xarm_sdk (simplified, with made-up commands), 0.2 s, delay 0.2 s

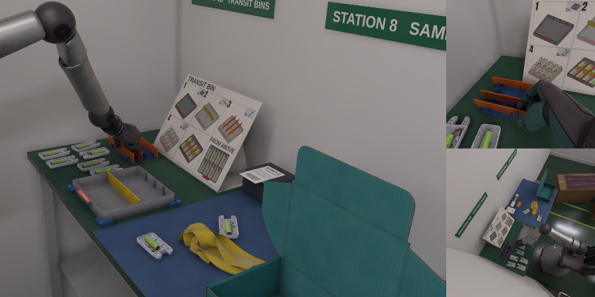R 676 236 43, 4 57 -82, 100 -7 -1, 4, tips 15 33 124, 15 61 126, 6 44 74, -10 40 66, -21 39 60. Base. Camera 36 -1185 651, 56 74 -37, 81 -59 5
arm.set_servo_cartesian([676.3, 236.4, 42.8, -179.6, -34.9, 85.5])
arm.set_gripper_position(34)
arm.move_thumb(14.8, 33.4, 124.2)
arm.move_index(15.4, 60.7, 125.9)
arm.move_middle(6.3, 43.7, 73.9)
arm.move_ring(-9.7, 40.1, 66.1)
arm.move_little(-20.9, 39.3, 59.7)
base.move(0.0, 0.0, 0.0)

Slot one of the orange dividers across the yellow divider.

arm.set_servo_cartesian([676.7, 236.4, 38.7, -179.6, -34.9, 85.5])
arm.set_gripper_position(30)
arm.move_thumb(14.7, 33.4, 124.2)
arm.move_index(15.2, 60.6, 125.2)
arm.move_middle(6.3, 43.5, 74.3)
arm.move_ring(-9.7, 40.1, 65.4)
arm.move_little(-21.1, 39.3, 59.4)
base.move(0.1, -0.1, 0.0)
